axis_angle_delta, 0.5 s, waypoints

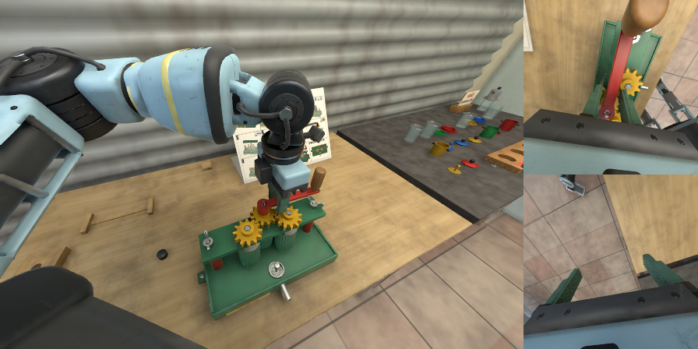R 490 -349 308, -1 -1 -100, 86 51 -1, 110. L 456 65 181, 0 0 -100, -77 -64 0, 30. Base. Head 17 41. Camera 210 25 472, 72 22 -66, 29 -96 0

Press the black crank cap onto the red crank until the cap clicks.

right position: 0.0 0.0 0.0
left position: -3.5 7.8 4.0; gripper: 4.2
base: 0.0 0.0 0.0
